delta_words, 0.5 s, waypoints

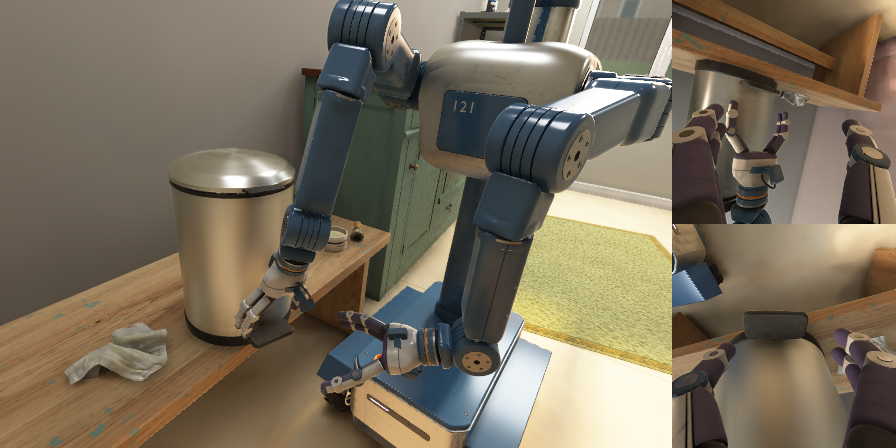R -97 469 585, -28 94 21, -71 -5 -70, 109, tips 0 -64 146, 12 62 147, -12 62 147. L 40 475 505, -91 34 25, -20 17 -97, 126, tips 0 75 146, 12 -73 147, -12 -74 147. Camera 567, 3 41 91, 100 -7 0

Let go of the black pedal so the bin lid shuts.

R left 1 down 57 away 8 tipnear 1 cw 4 open 1t500500499i500500500m500500500 L right 0 tipaway 0t500500500i500500500
